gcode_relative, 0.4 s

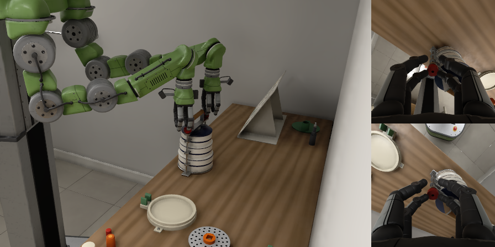R 521 -30 218, 0 0 -100, -26 97 0, 20, tips 18 -19 147, 18 18 146, -18 18 146, -18 -18 147. L 625 141 217, 0 0 -100, 25 -97 0, 20, tips 19 18 147, 18 -18 147, -18 -18 147, -18 17 147. Base. Camera 576 -1199 724, -4 92 -39, 100 5 3

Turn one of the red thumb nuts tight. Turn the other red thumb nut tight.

T1 G91 G1 X8.6 Y-10.0 Z1.9 A0.1 B-0.1 C46.0 S34.5
T1 M100 (thumb) 0.0 -1.6 0.0
T1 M100 (index) 0.0 1.5 0.0
T1 M100 (middle) 0.0 1.1 0.8
T1 M100 (ring) 0.0 -0.2 -1.0
T2 G91 G1 X-9.7 Y10.2 Z2.4 A0.0 B0.2 C46.1 S33.5
T2 M100 (thumb) 0.0 1.3 0.0
T2 M100 (index) 0.0 -1.5 0.0
T2 M100 (middle) 0.0 -1.3 -1.3
T2 M100 (ring) 0.0 1.8 0.0
